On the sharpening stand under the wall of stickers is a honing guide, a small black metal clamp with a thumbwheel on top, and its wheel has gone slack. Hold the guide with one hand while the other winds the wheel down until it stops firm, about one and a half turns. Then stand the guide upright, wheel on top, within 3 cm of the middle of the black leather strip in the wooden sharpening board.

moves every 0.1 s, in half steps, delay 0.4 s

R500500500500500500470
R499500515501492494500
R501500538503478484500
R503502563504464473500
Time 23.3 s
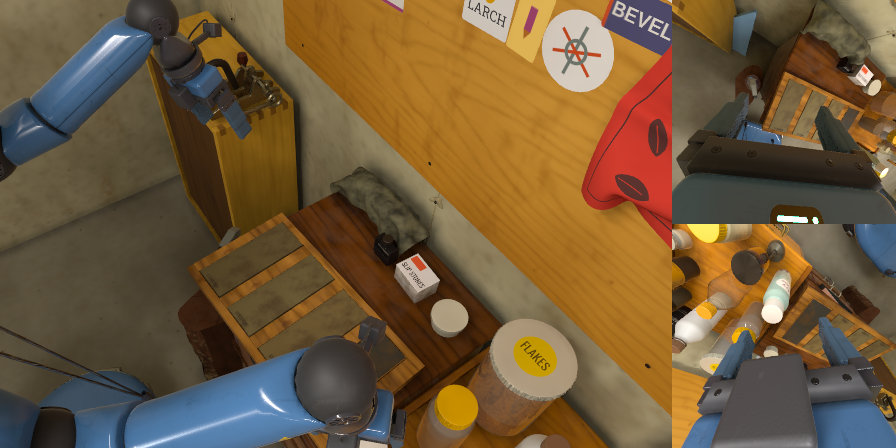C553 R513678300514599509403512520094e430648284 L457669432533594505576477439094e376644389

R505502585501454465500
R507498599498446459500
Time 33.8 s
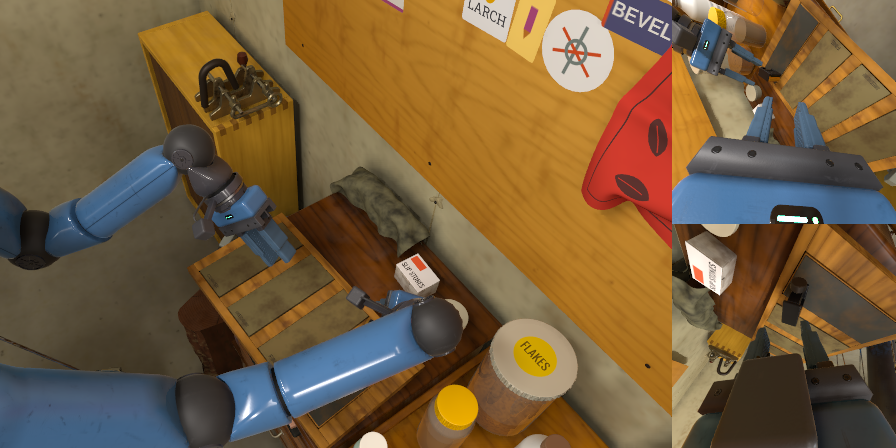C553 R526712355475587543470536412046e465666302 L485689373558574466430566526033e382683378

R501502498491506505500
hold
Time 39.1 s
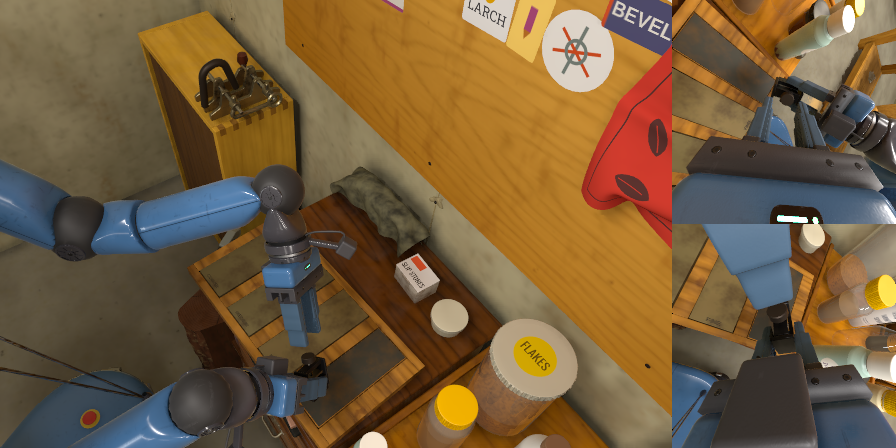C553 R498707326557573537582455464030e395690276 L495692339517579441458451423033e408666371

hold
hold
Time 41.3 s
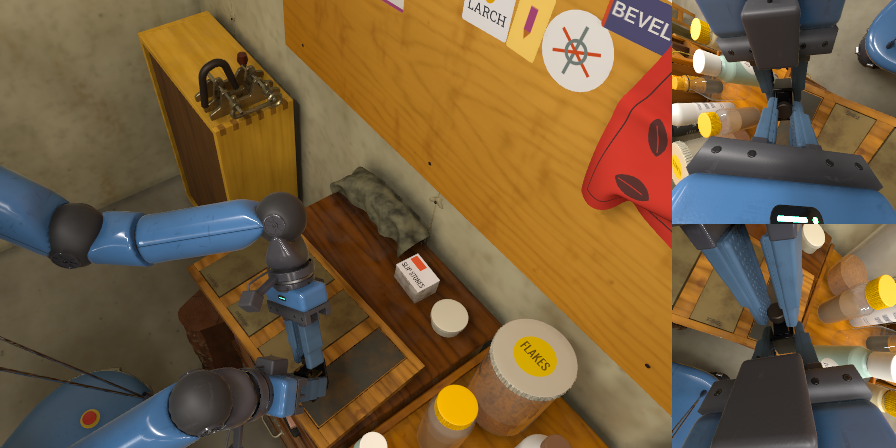C553 R498707326557573538582455464030e395690276 L497699332518578441443557559021e407667369

L499500502521586434500
L499500502521586434500
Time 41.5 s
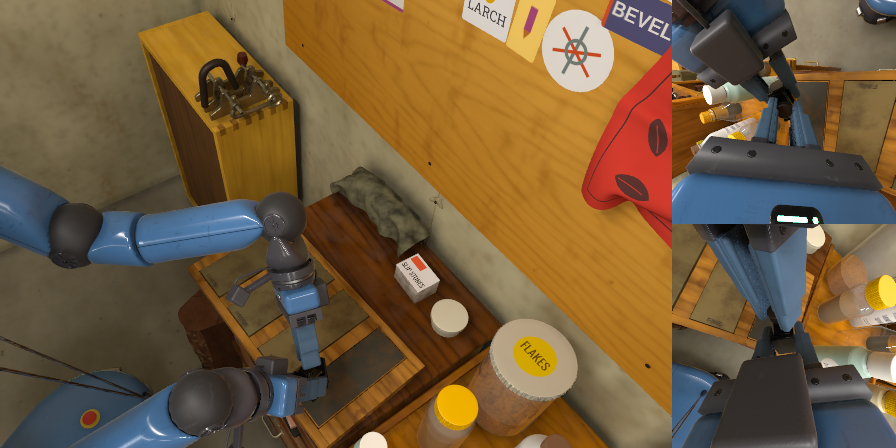C553 R498707326557573538582455464030e395690276 L497699332518578441481562576021e407667369

L497500501520586436500
L498500504520586436500
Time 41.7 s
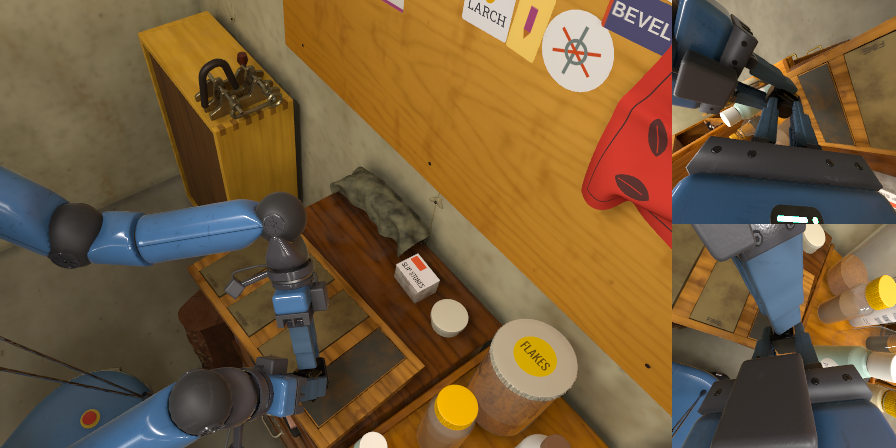C553 R498707326557573538582455464030e395690276 L496699332518578440522556580021e407667369

L498500504521586434500
L498500504521584434500
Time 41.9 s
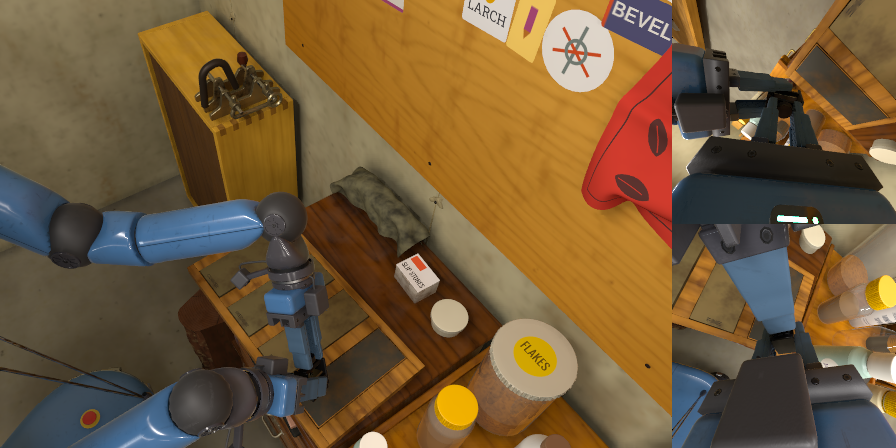C553 R498707326557573538582455464030e395690276 L497699332518578440559540570021e407667369

L499500502520586436500
L499500502518586435500
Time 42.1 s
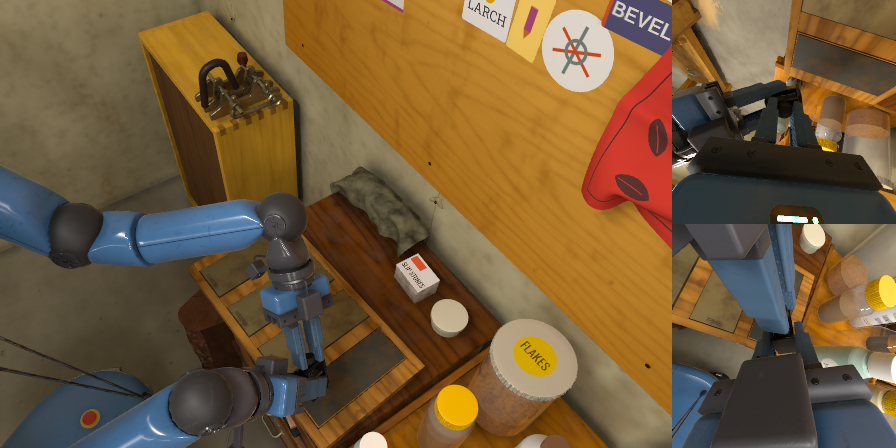C553 R498707326557573538582455464030e395690276 L496699332517578440586518548021e407667369

L498498504519586434500
L498498504519584434500
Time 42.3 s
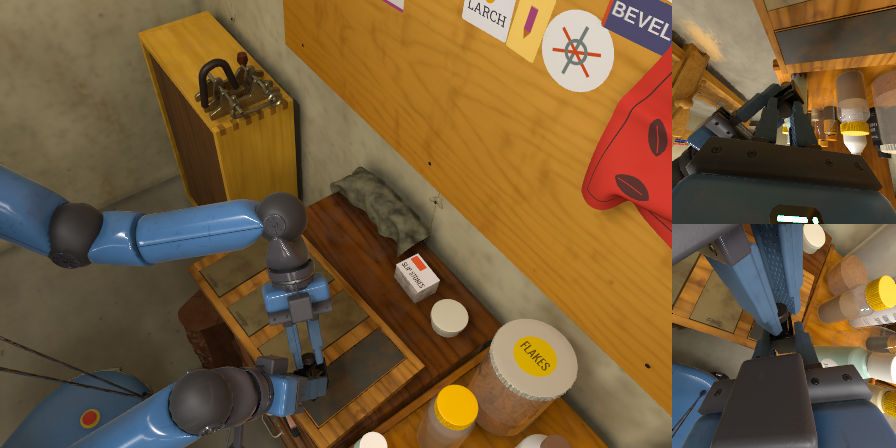C553 R498707327557573538582455465030e395690276 L496699332517578440598492518021e407667369

L499498502518584435500
L501498503518586435500
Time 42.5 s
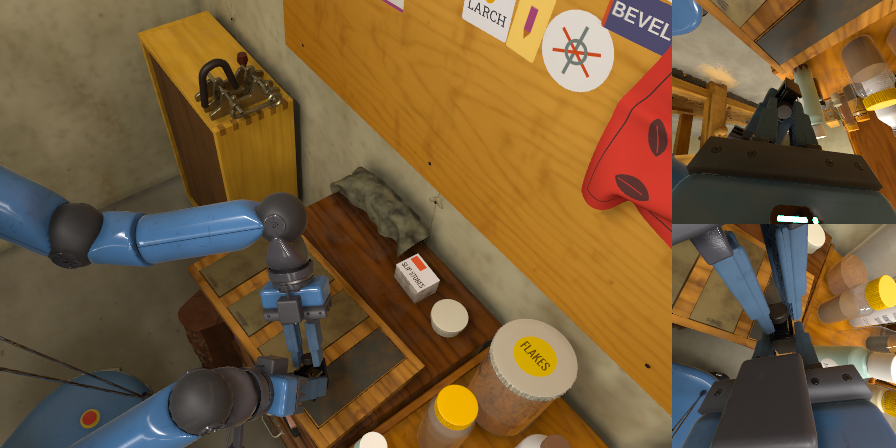C553 R498707326557573537582455464030e395690276 L496699332517579440594468485021e408667368

L501498503518580440510
L501498503512548461500
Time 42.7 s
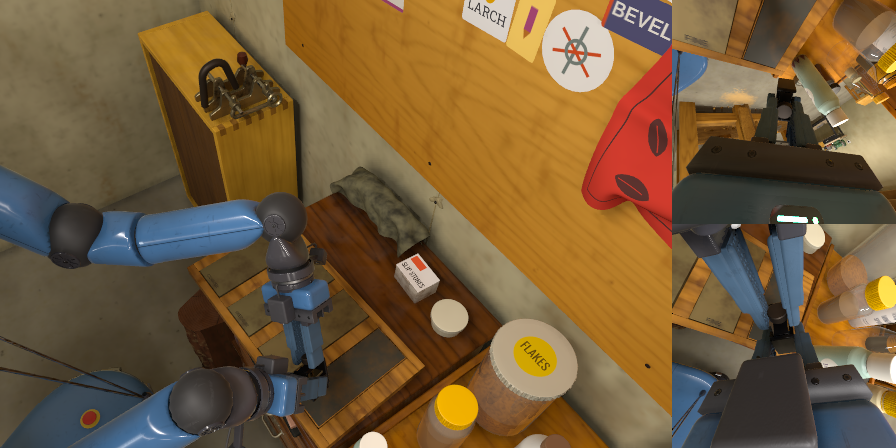C553 R498707327557573537582455465030e395690276 L496699332517579441566446448021e407667369

L499498502503518486500
hold
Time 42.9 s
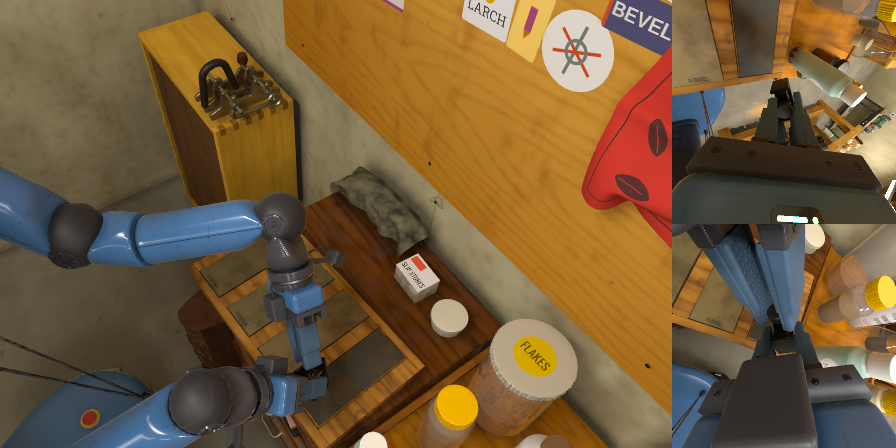C553 R498707326557573537582455464030e395690276 L496699332517579441540439432021e407667368

L500500500498494504500
L500500500493464528500
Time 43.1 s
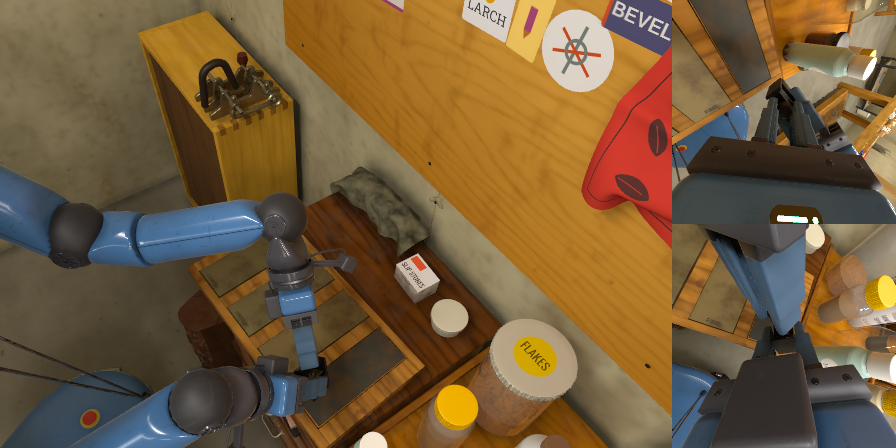C553 R498707326557573537582455464030e395690276 L496699332517579441508439421021e408667368

L500500500486432551500
L500498500484418561500
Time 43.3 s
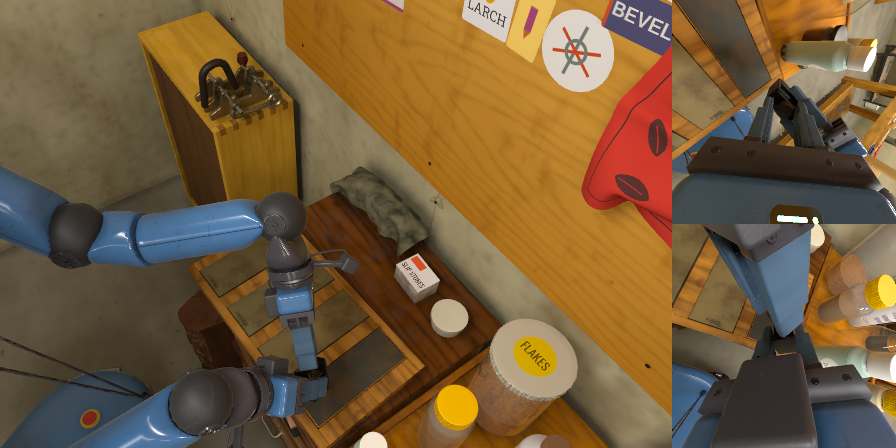C553 R498707326557573537582455464030e395690276 L496699332517578440503439421031e407667369

L498498499483416563500
L498498499481416562500
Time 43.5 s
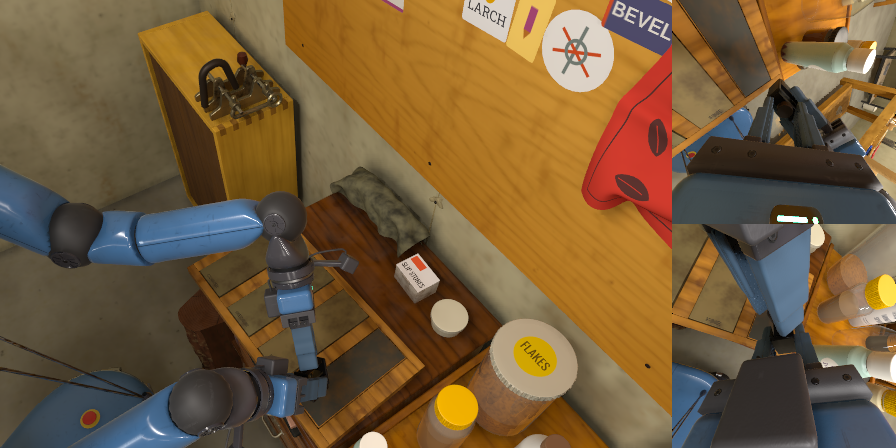C553 R498707326557573537582455464030e395690276 L496699332517578440510438422031e407667369

L500500500481418562500
L500500500482418565500
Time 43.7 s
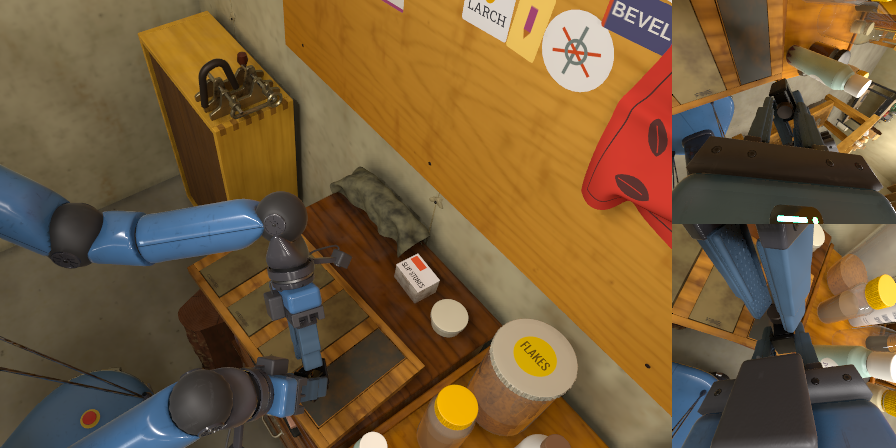C553 R498707326557573537582455464030e395690276 L496699332517579441544440433031e407667369

L500500500482416565500
L500500500483416563500
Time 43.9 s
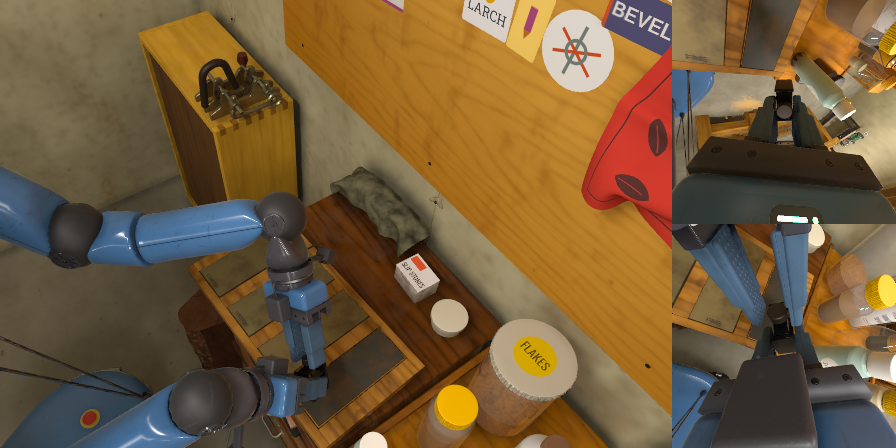C553 R498707326557573537582455464030e395690276 L496699332518579441576451457031e407667369

L498498499483416563500
L498498499483416563500
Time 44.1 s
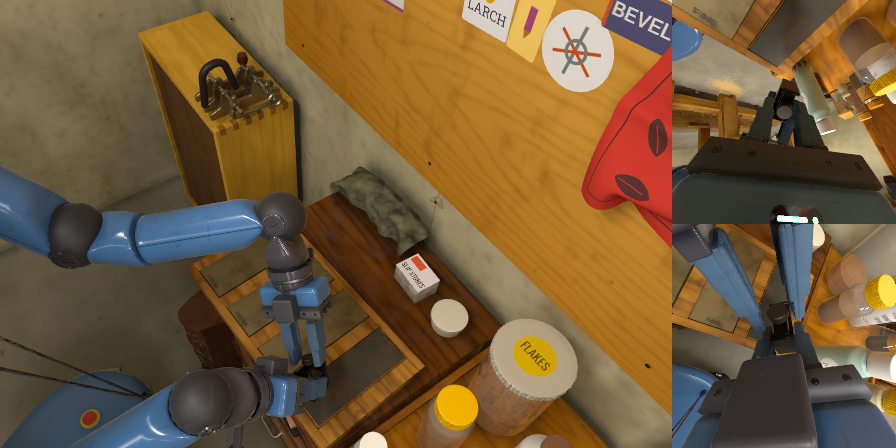C553 R498707326557573537582455464030e395690276 L496699332517578441594469487031e407667369

L500500500481418562500
L500500500481418562500
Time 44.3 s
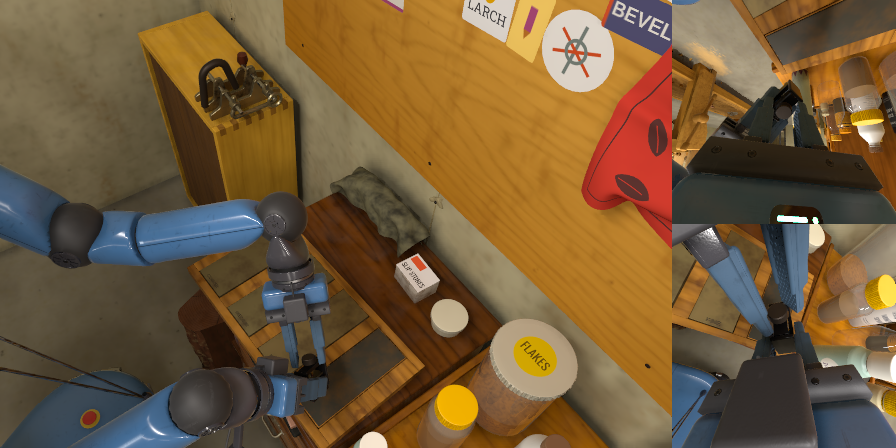C553 R498707326557573537582455464030e395690276 L496699332517579441598493519031e407667369

L500498500482416565500
L500498500482416565500
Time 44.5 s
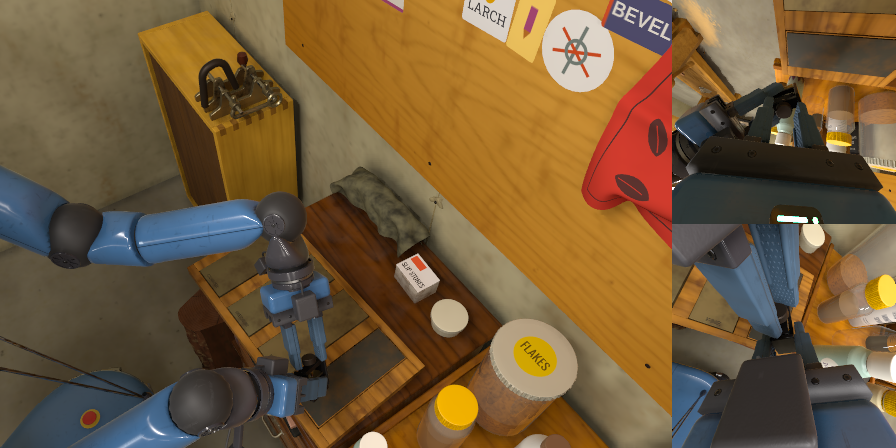C553 R498707326557573537582455464030e395690276 L496699332518579441585518549031e407667369

L500500500483416563500
L497500501481416562500
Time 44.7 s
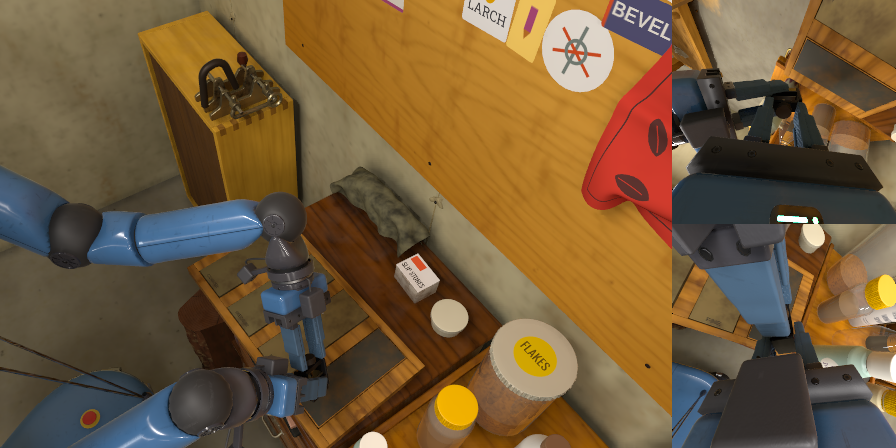C553 R498707326557573537582455464030e395690276 L496699332518579441560539570031e407667369

L498498499481416562500
L500498500483418563500
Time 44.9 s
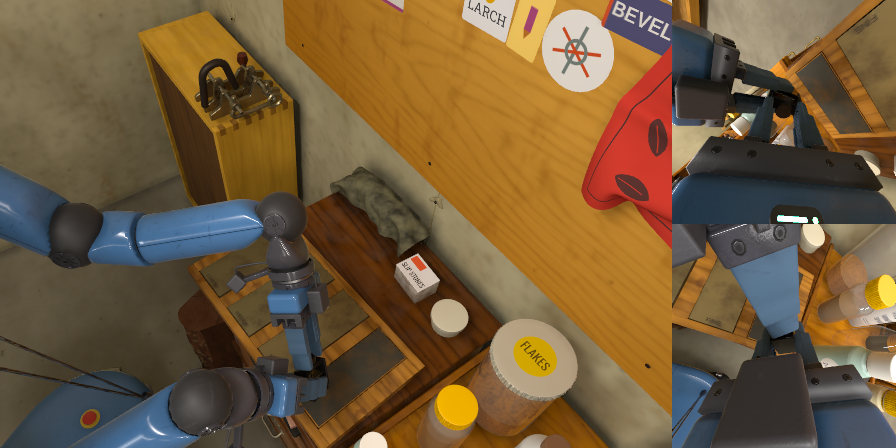C553 R498707326557573537582455464030e395690276 L496699332517579441524555580031e408667369

L500500500483418563500
L500500500481416562500
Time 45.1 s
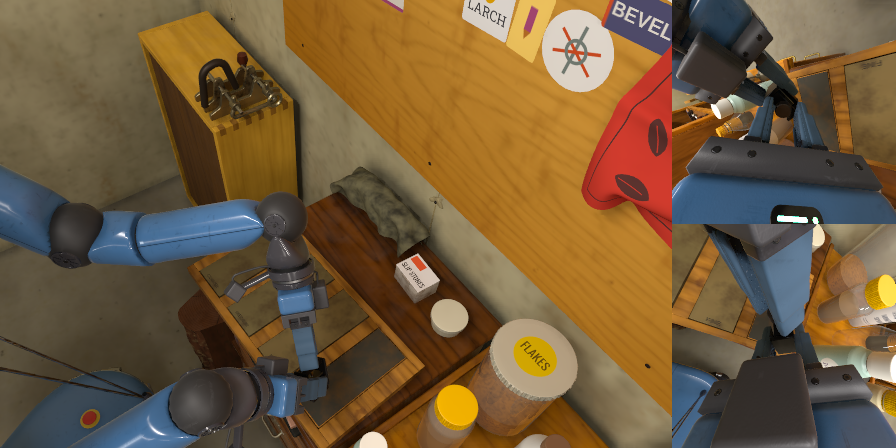C553 R498707326557573537582455464030e395690276 L496699332517579441484561577031e408667369

L500500500483422558500
L498498499489452537500
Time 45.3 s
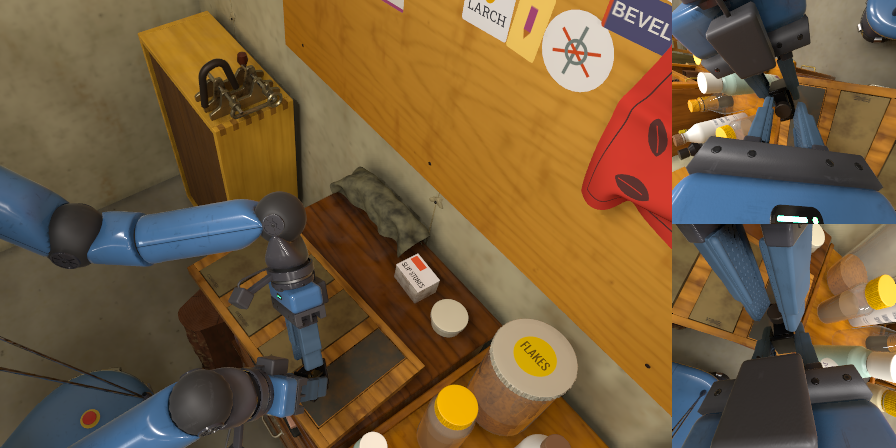C553 R498707326557573537582455464030e395690276 L496699332518579441447558562031e407667369

L498498499496484513500
hold
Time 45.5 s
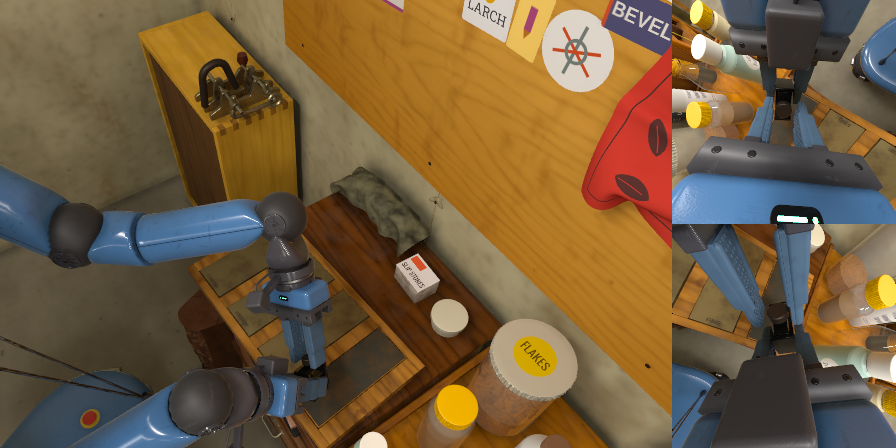C553 R498707326557573537582455464030e395690276 L496699332517579441419546537031e408667369

hold
L500500500501500498469
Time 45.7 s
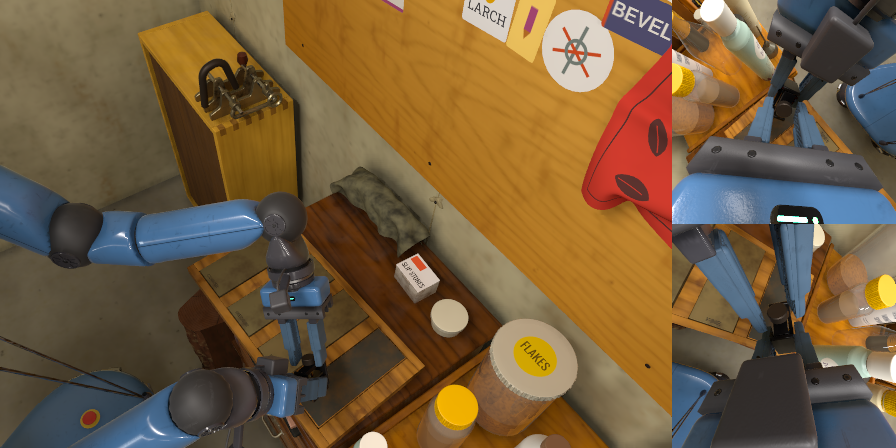C553 R498707326557573537582455464030e395690276 L496699332517579441405529511031e407667369

hold
hold
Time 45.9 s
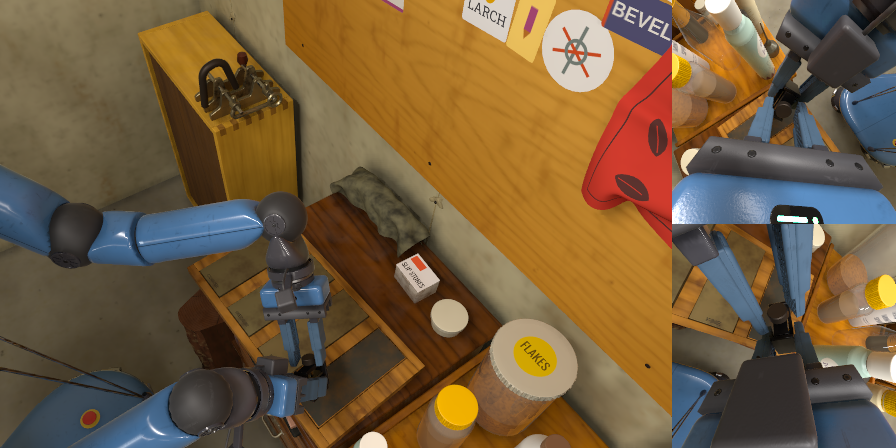C553 R498707326557573537582455464030e395690276 L496699332517579440404527508031e408667369

hold
hold
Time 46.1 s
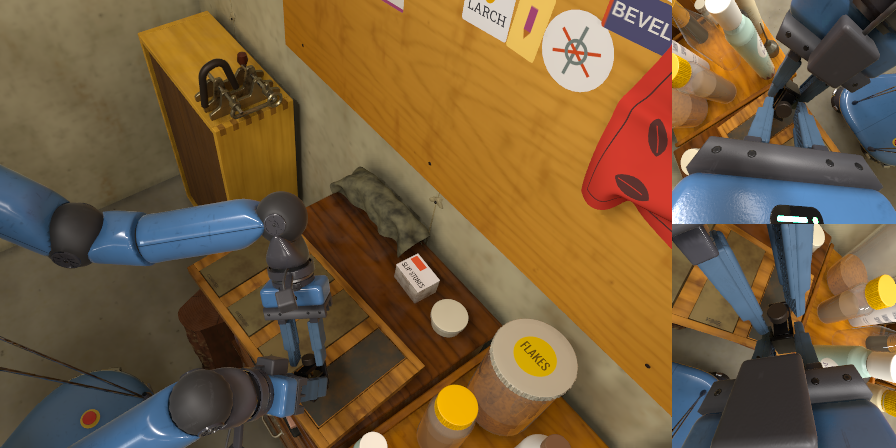C553 R498707326557573537582455464030e395690276 L496699332517579440404527508031e408667369

hold
L499500502502506496500
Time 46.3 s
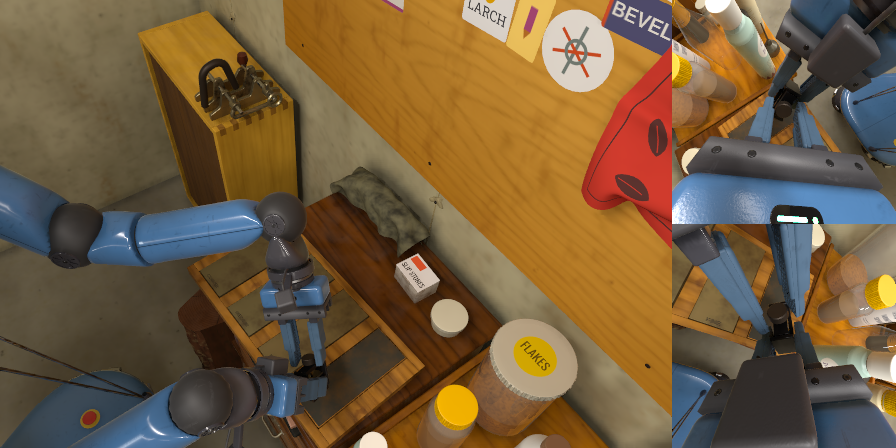C553 R498707326557573537582455464030e395690276 L496699332518579441404527508023e407667369

L499498502509536473500
L499498502514568449500
L498500499517584437500
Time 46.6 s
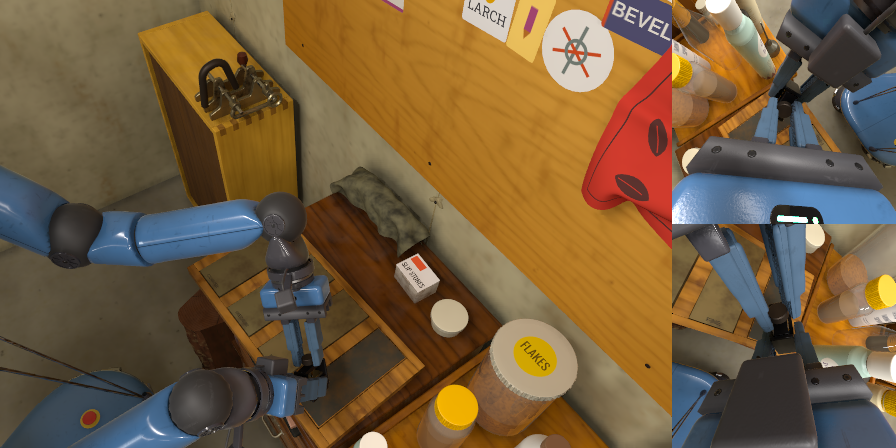C553 R498707326557573537582455464030e395690276 L496699332518579441404527508021e407667369

L498500499518586435500
L497500501520586436500
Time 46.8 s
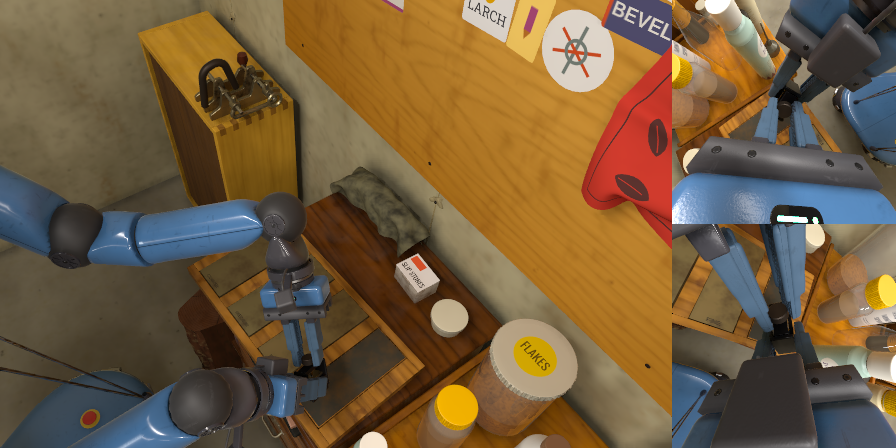C553 R498707326557573537582455464030e395690276 L496699332518579441405529510021e407667369

L497498501520586436500
L499498502520586436500
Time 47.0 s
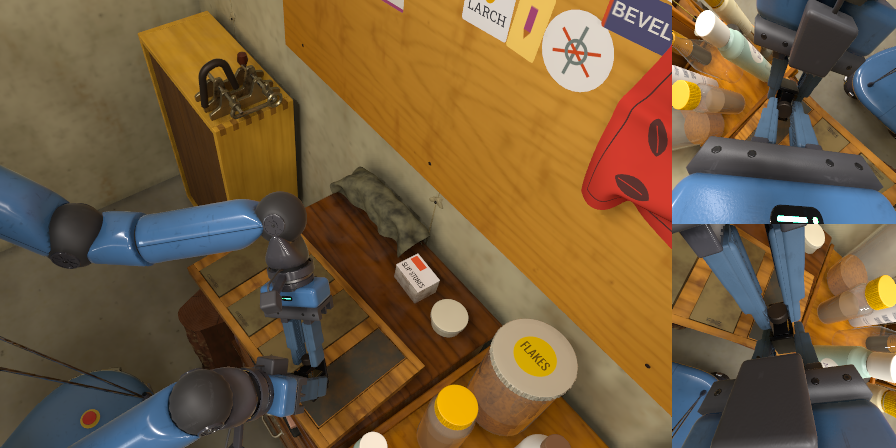C553 R498707326557573537582455464030e395690276 L496699332518578441417544534021e407667369

L499500502518586435500
L499500502518586435500
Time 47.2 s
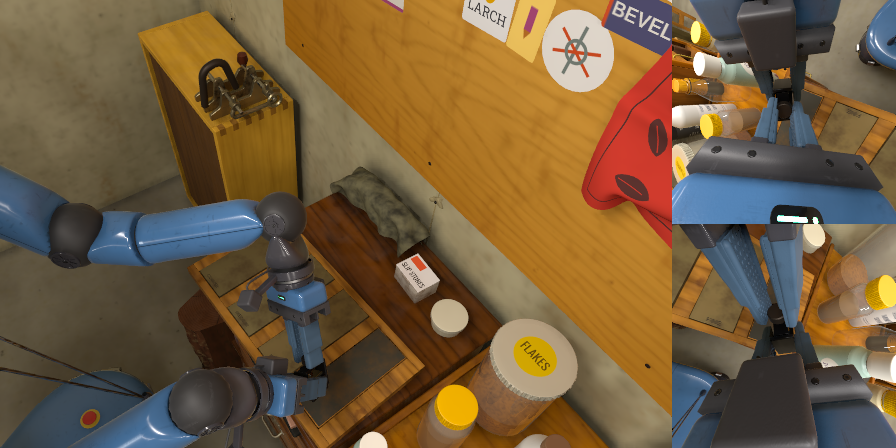C553 R498707326557573537582455464030e395690276 L496699332518578440446558560021e407667369

L499500502521586434500
L499498502521586434500
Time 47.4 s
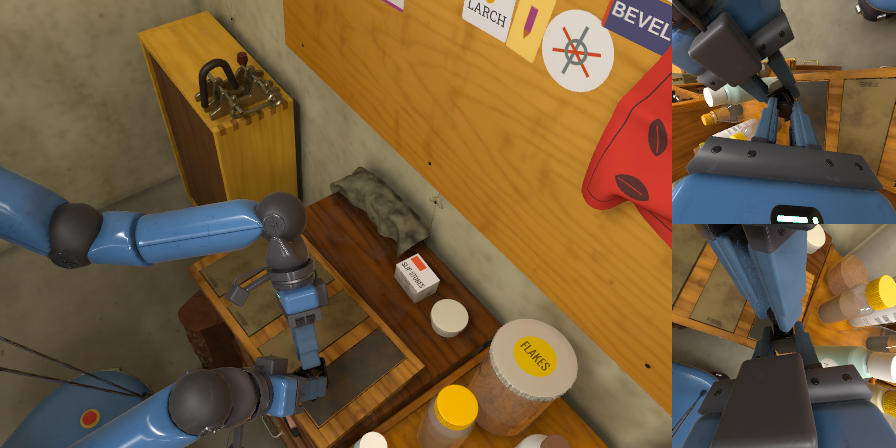C553 R498707326557573538582455464030e395690276 L496699332518578441483562577021e407667369

L497500501520586436500
L499500502518586435500
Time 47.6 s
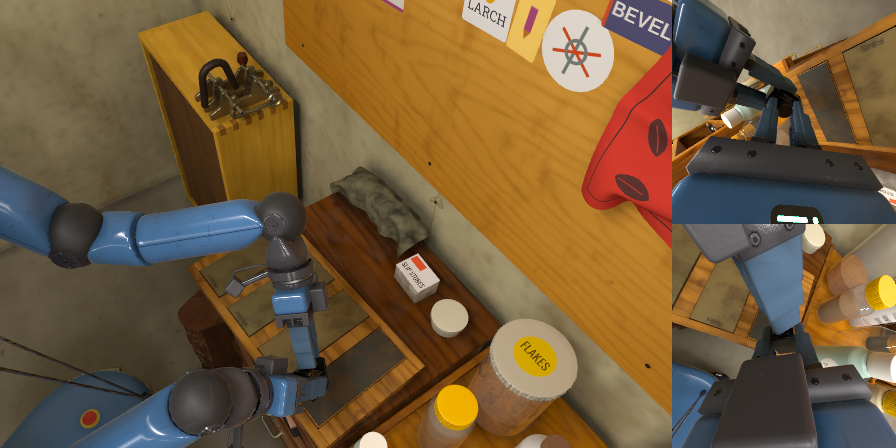C553 R498707326557573537582455464030e395690276 L496699332518578440524555580021e407667369

L499500502519586434500
L498498504519586434500
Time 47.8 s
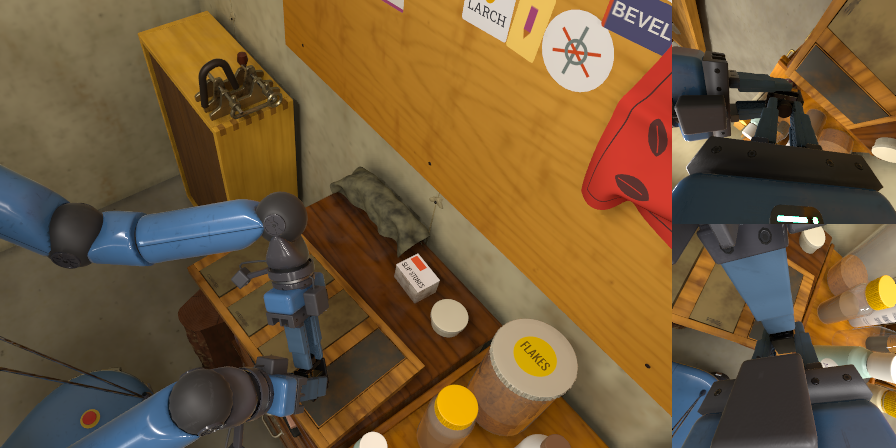C553 R498707326557573537582455465030e395690276 L496699332518578440561539569021e407667369

L499498502520584436500
L499500502519582438500
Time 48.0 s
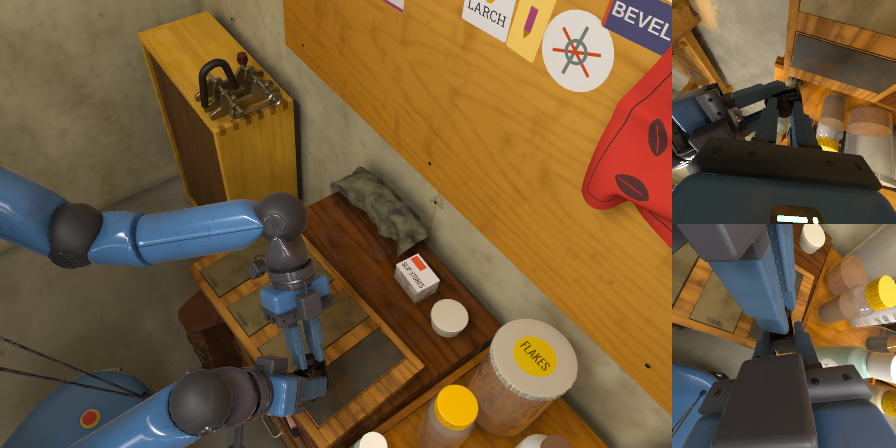C553 R498707326557573538582455464030e395690276 L496699332517579441587516547021e407667369

L499500502518580440500
L499498502516574443500
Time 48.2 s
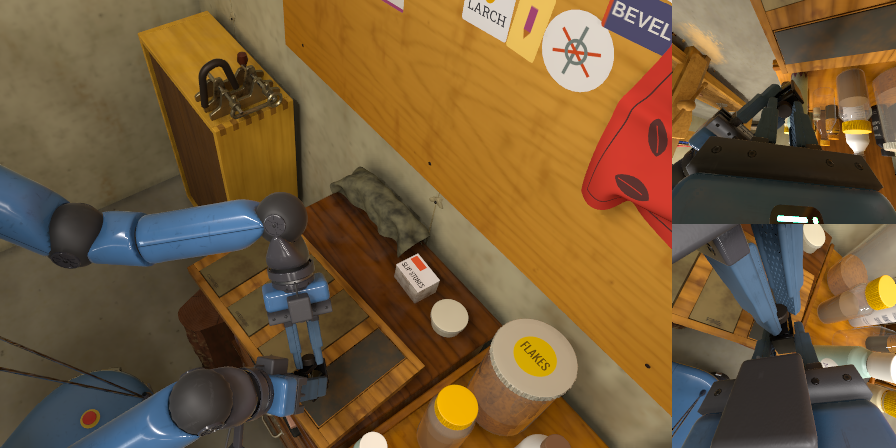C553 R498707326557573537582455465030e395690276 L496699332517578440598490516021e407667369

L499498502514566449500
L499498502512556457500
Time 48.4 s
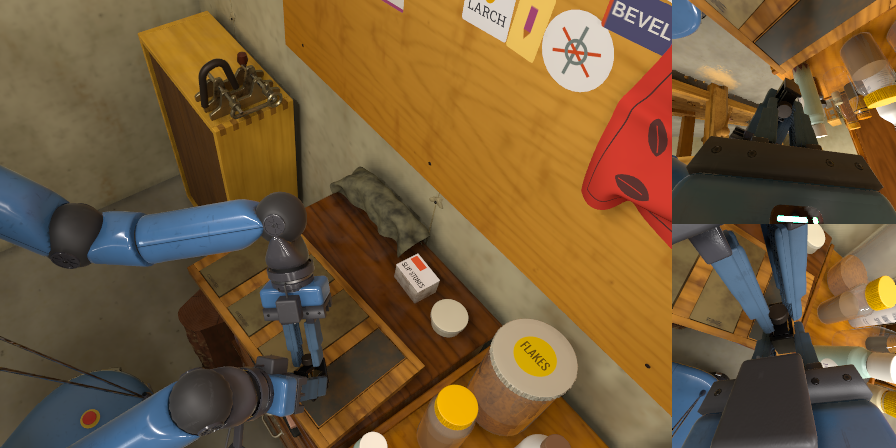C553 R498707326557573537582455464030e395690276 L496699332517578440593467483021e407667369

L499500502510546465500
L499500502507526481500
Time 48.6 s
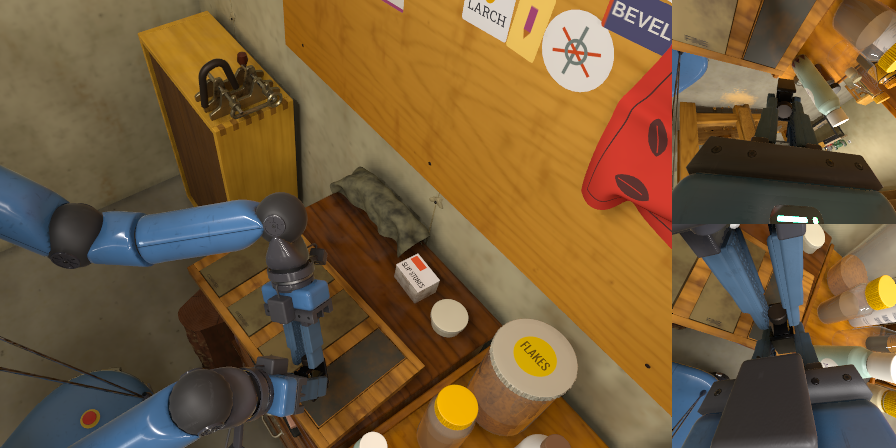C553 R498707326557573537582455464030e395690276 L496699332517579441573450454021e407667369

L499500502503510495500
L499498502501502498500
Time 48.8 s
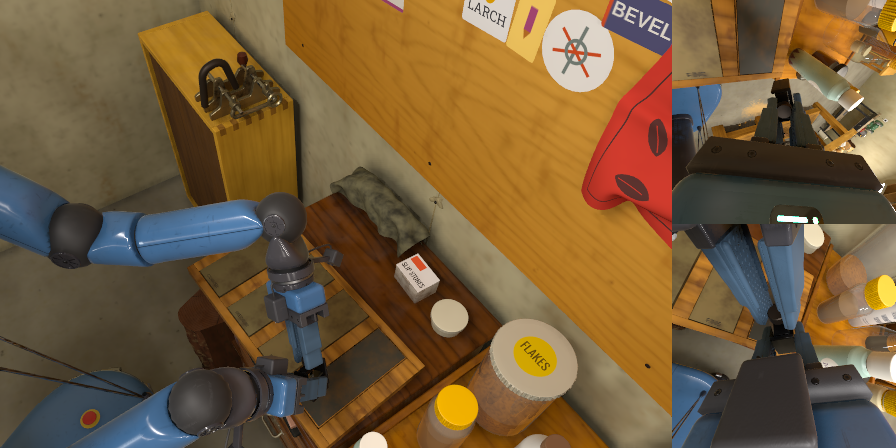C553 R498707326557573537581455464030e395690276 L496699332518578440549441436021e407667369

hold
hold
